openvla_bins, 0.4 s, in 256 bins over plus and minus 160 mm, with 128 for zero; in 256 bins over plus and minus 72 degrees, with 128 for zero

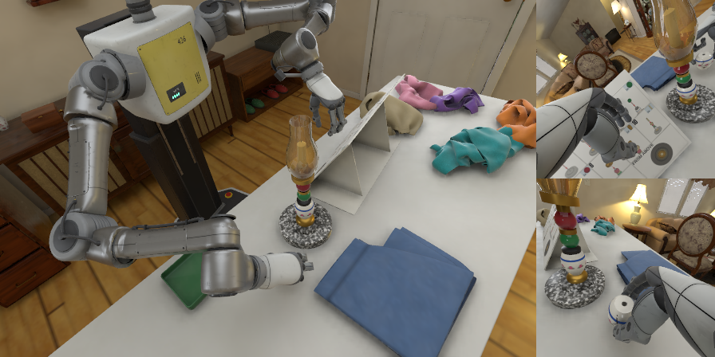R 45 217 687, 10 35 93, 99 -11 -7, 48, tips 13 17 134, 25 82 135, 7 82 135, -11 45 63. L 171 -155 820, 13 70 70, -66 -47 59, 38, tips 14 -24 134, 26 -77 135, 7 -78 135, -11 -44 71. Camera 1492, -12 -70 -70

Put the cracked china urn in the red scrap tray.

142 150 93 132 147 147 82 128 128 128 128 128 128 128 128 128 128 129 127 128 128 128 128 128 128 95 128 128 128 128 128 128 128 128 128 128 128 128
